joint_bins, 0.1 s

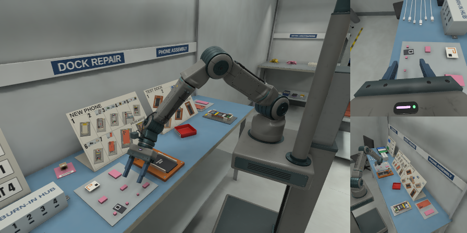R joints -52 50 -17 95 -84 -44 -126, 480 513 89, 0 73 -68, 100 -1 0, 60. Torso joints 534. Camera 47 947 614, 44 -80 -42, -88 -48 -1

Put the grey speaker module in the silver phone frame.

127 136 131 118 134 130 127 139 128
